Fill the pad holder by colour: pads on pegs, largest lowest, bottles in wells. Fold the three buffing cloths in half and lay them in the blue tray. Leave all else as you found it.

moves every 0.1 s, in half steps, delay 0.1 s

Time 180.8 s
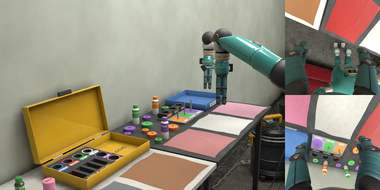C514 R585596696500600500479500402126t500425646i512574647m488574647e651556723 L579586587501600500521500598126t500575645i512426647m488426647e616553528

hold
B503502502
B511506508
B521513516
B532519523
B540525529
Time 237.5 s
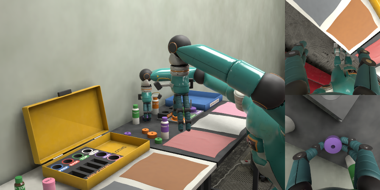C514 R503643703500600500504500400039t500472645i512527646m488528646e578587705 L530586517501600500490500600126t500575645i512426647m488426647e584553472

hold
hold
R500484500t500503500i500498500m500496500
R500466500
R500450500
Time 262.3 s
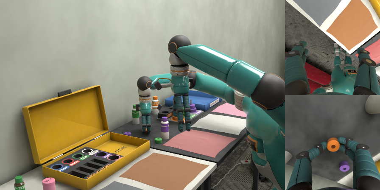C514 R501643652500600500509500400026t500479645i512521646m488522646e562590693 L530586517501600500490500600126t500575645i512426647m488426647e584553472

hold
Ri500497499
R500498500
R500484500
R500466500t500505499m500496499
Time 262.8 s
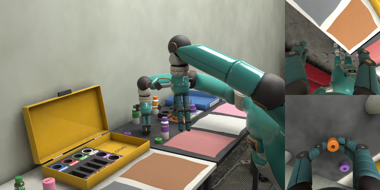C514 R501643652500600500509500400024t500479645i512520646m488520646e562590693 L530586517501600500490500600126t500575645i512426647m488426647e584553472

R500448500t500504499
R502434501i500498500e501472494
R509422509m500497499
R521420521t500503500i500499500
R539434538t500502500m500498500
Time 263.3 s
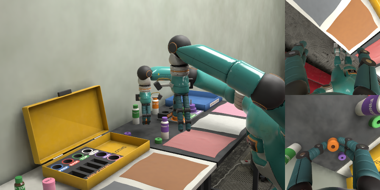C514 R502628652500600500509500400024t500479645i512520646m488520646e563584693 L530586517501600500490500600126t500575645i512426647m488426647e584553472

R555452552
R566474560t500501500i500500499m500499500
R569490564i500501500
R569496564t500500499
R565496562
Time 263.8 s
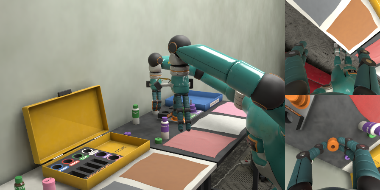C514 R516617666500600500509500400025t500479645i512521646m488521647e578580703 L530586517501600500490500600126t500575645i512426647m488426647e584553472

R563496558m500500499
R559496556t500502500i500499500m500499499
R554496549t500505499i500497499m500496499
R548496547t500506499i500496499m500495499
R544498542
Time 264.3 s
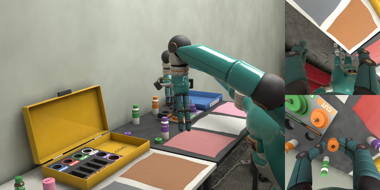C514 R533616682500600500509500400025t500479645i512521646m488521646e598578711 L530586517501600500490500600126t500575645i512426647m488426647e584553472

R541498539t500504499
R537498534t500502499i500498499m500497499
R530502529t500501500i500499500
R523510521m500498500
R515516514t500501500i500500501m500499500e521504504
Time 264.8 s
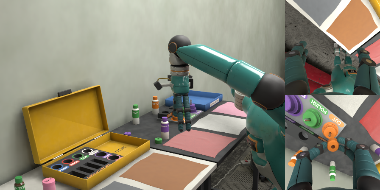C514 R543616692500600500509500400024t500479645i512520646m488520646e612577713 L530586517501600500490500600126t500575645i512426647m488426647e584553472

R507518508t500501500
R501516503
R500512500m500499500
Rt500501500i500500499
R500500500
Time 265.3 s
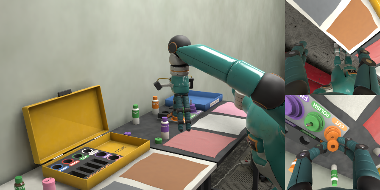C514 R545620694500600500509500400025t500478646i512520647m488521647e615577714 L530586517501600500490500600126t500575645i512426647m488426647e584553472

Ri500501500m500499500
Rt500500499
hold
hold
R500504500t500501500i500499500
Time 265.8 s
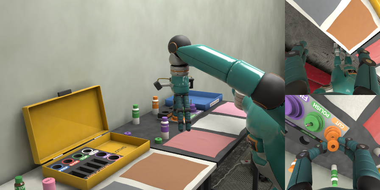C514 R545620694500600500509500400026t500478645i512521647m488521647e615577714 L530586517501600500490500600126t500575645i512426647m488426647e584553472

R500508500t500503500i500498499m500497499
R500512500t500505499i500497499
R500514500t500504499
R500516500t500502499i500499500
R499516502t500501500m500498499
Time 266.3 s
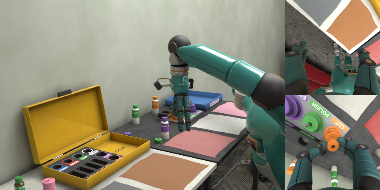C514 R545622693500600500509500400024t500479645i512520646m488521647e616577714 L530586517501600500490500600126t500575645i512426647m488426647e584553472

R499516502
R500518500t500501500
R501520498i500501500m500499500
R500520500t500501500
R500516500
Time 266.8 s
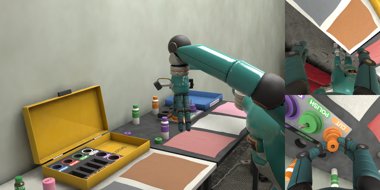C514 R545627694500600500509500400025t500478645i512520646m488521646e617577714 L530586517501600500490500600126t500575645i512426647m488426647e584553472

R500512500m500499500
R500508500i500499500
hold
hold
Rm500499500
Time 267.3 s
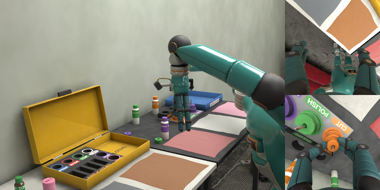C514 R545630694500600500509500400026t500478646i512521646m488521647e617577713 L530586517501600500490500600126t500575645i512426647m488426647e584553472

Rt500501500i500501500m500499500
Rt500499500m500501500
Rt500498500i500503500m500503500
Rt500496500i500504500m500504500
Rt500495500i500505500m500505500
Rt500493500i500508500m500509500
Ri500506500m500509500
hold
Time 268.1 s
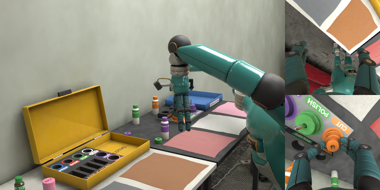C514 R545630694500600500509500400040t500471646i512528646m488528646e617577713 L530586517501600500490500600126t500575645i512426647m488426647e584553472

Ri500501500m500501500
hold
Rm500498500
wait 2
R500484500
R500468500
R498450499
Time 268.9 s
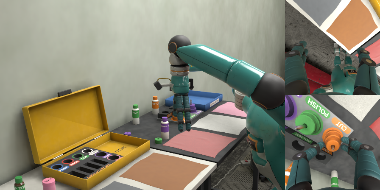C514 R545629694500600500509500400044t500469646i512530647m488530647e617577713 L530586517501600500490500600126t500575645i512426647m488426647e584553472

R496442494t500498500i500502500m500502500
R488442474500496500500
R480452450500492500500
R471472432500490500500
R465490422500488500500
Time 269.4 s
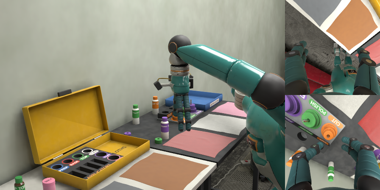C514 R543615688500600500512500401047t500468646i512531646m488532646e610576713 L530586517501600500490500600126t500575645i512426647m488426647e584553472

R463498417500486500500
R463498417500486500500
R464498415500486500500
R464498415500486500500e421502470
R463498417498486499500
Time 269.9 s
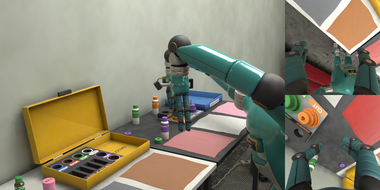C514 R534613666500600500524500403047t500467646i512532646m488532646e590578708 L530586517501600500490500600126t500575645i512426647m488426647e584553472

R463498417498486499500
R466500416500486500500
R466498416499488502500
R466500416499492502500
R468500417
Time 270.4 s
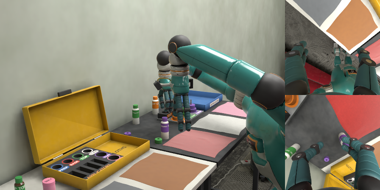C514 R524613643500600500537500407047t500467646i512532646m488532646e569579697 L530586517501600500490500600126t500575645i512426647m488426647e584553472

R471502419
R473506424e455494446
R479520436
R484536452
R492548476
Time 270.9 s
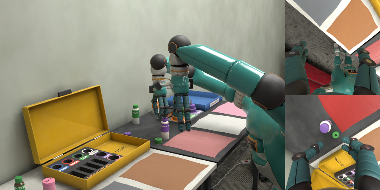C514 R517615622500600500538500407047t500467646i512532646m488532646e555579682 L530586517501600500490500600126t500575645i512426647m488426647e584553472

R497554492
R500550500
R499546502
R500538500
R500532500
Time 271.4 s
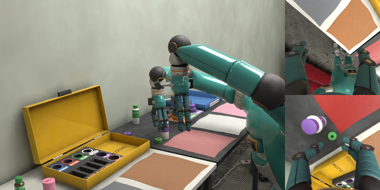C514 R515628619500600500538500407047t500467646i512532646m488532646e553584681 L530586517501600500491500600126t500575645i512426647m488426647e584553472

R500524500
R500518500
R500510500
hold
hold
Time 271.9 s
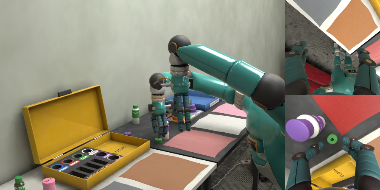C514 R515634619500600500538500407047t500467646i512532646m488532646e553587682 L530586517501600500490500600126t500575645i512426647m488426647e584553472

hold
R500510500
R502520501
R502526501
R500526500
R500524500
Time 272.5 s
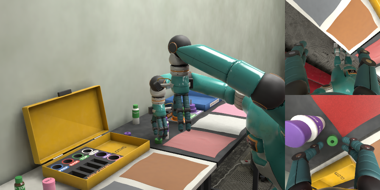C514 R516637619500600500538500407047t500467646i512532646m488532646e553588683 L530586517501600500490500600126t500575645i512426647m488426647e584553472

R502522501
R502518501
R500514500
R499508502
hold
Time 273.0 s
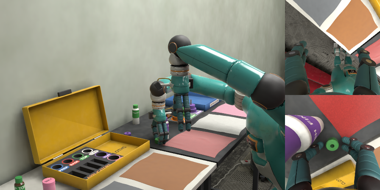C514 R516643619500600500538500407047t500467646i512532646m488532646e553590683 L530586517501600500490500600126t500575645i512426647m488426647e584553472

R500500500
Rt500505500i500496500m500496500
Ri500489500m500489500
Rt500506500
Rt500506500i500495500m500495500
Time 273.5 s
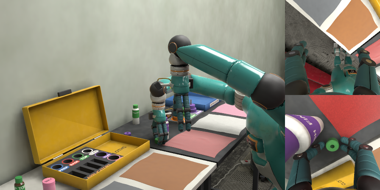C514 R516643619500600500538500407037t500472646i512526647m488526647e553590683 L530586517501600500490500600126t500575645i512426647m488426647e584553472

Rt500506500i500497500m500497500
Rt500504499i500497500m500497500
Rt500501500i500499500m500499500
Rt500504499i500498499m500498499
Rm500498499
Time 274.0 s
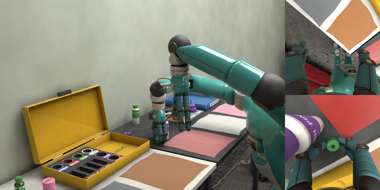C514 R516643619500600500538500407028t500477646i512521647m488522647e553590683 L530586517501600500490500600126t500575645i512426647m488426647e584553472

Rm500497499
Ri500498500
R500498500t500503499m500496499
R500484500
R500466500
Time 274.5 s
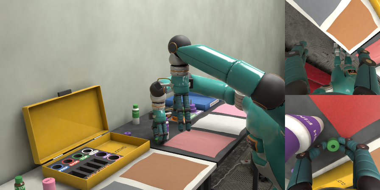C514 R516643619500600500538500407026t500478645i512520646m488521646e553590683 L530586517501600500490500600126t500575645i512426647m488426647e584553472

R500448500
R500434500
R500422500m500498500
R499414502e502458487
R504410506
